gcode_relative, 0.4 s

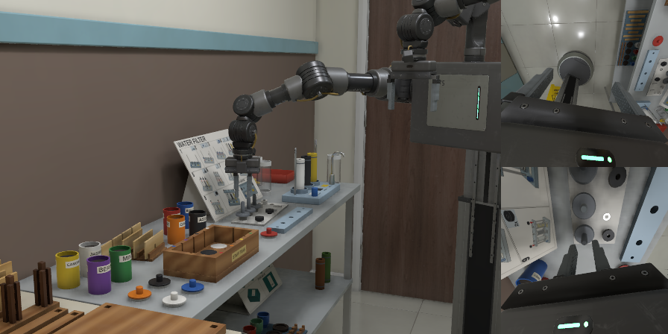R 632 -452 96, 1 0 -100, -73 69 0, 28. L 452 81 407, 0 0 -100, 26 -97 0, 110. Base. Camera 1800 1143 528, -59 -79 -17, -80 60 0

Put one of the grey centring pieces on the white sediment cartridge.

T1 G91 G1 X0.0 Y0.0 Z-6.1 A-0.4 B0.3 C0.0 S28.3
